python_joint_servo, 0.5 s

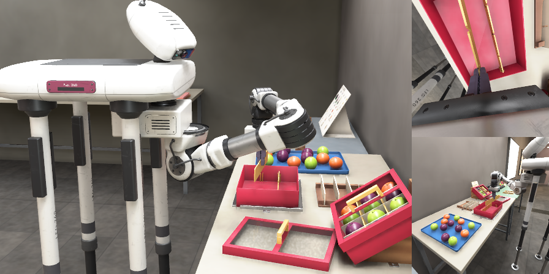R joints 26 110 -68 132 -60 91 28, 457 228 991, -1 -1 -100, 99 -14 0, 2. Torso joints 572. Base. Camera 493 -1426 1481, -13 96 -24, 99 13 -1
arm.servo_j([0.462, 1.925, -1.193, 2.311, -1.053, 1.596, 0.496])
arm.gripper.move(0.002)
torso.move(0.572)
base.move(0.000, 0.000, 0.000)

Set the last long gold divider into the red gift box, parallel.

arm.servo_j([0.310, 1.915, -1.309, 2.266, -1.138, 1.545, 0.455])
arm.gripper.move(0.000)
